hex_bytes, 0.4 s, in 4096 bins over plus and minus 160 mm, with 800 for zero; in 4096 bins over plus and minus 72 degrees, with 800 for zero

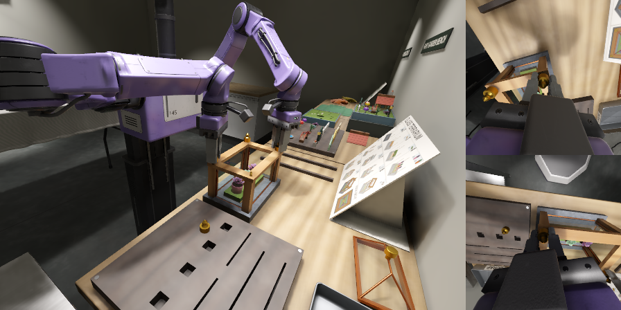R -37 260 528, 0 100 0, 24 0 97, 22. L 171 261 635, 1 100 0, 53 -1 -85, 24. Base. Camera 392, 3 43 90, 100 -7 0

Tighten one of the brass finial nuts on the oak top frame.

803805801800802DAAFFF7F88028038067F6DB1FF7800800800
